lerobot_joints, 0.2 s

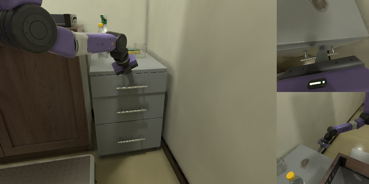R joints -41 -10 -7 96 4 -49 -51, 600 358 65, 35 48 -80, 92 0 40, 0. Torso joints 391. Camera 440 -471 367, 21 89 -41, 97 -23 2
{"j1.pos": -40.6, "j2.pos": -10.1, "j3.pos": -7.0, "j4.pos": 95.7, "j5.pos": 4.0, "j6.pos": -49.4, "j7.pos": -50.9, "grip.pos": 0, "t1.pos": 391.5}

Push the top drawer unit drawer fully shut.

{"j1.pos": -40.9, "j2.pos": -9.1, "j3.pos": -7.9, "j4.pos": 94.7, "j5.pos": 3.4, "j6.pos": -49.2, "j7.pos": -49.5, "grip.pos": 1, "t1.pos": 391.5}
